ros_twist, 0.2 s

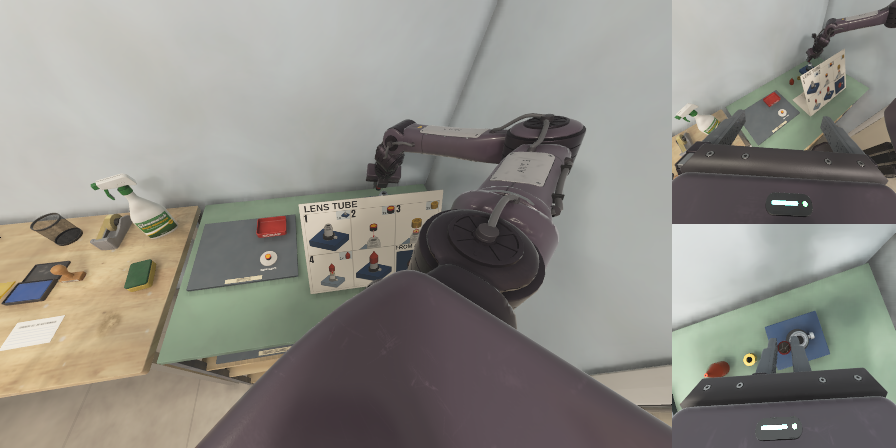R 397 -669 144, 26 -38 -89, -83 -56 0, 19. L 487 107 564, 12 -81 -57, -99 -9 -8, 110. Base. Head -50 51. Camera 102 -61 707, 41 -49 -77, -77 -64 0

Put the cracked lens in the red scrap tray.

right_twist: {linear: {x: 0.144, y: 0.173, z: 0.017}, angular: {x: 0.00, y: -0.01, z: 0.12}}
right_gripper: {position: 0.013}
left_twist: {linear: {x: 0.003, y: 0.002, z: -0.001}, angular: {x: 0.00, y: 0.00, z: 0.00}}
left_gripper: {position: 0.110}
cmd_vel: {linear: {x: 0.000, y: 0.000}, angular: {z: 0.00}}
head: {pan: 0.00, tilt: 0.00}
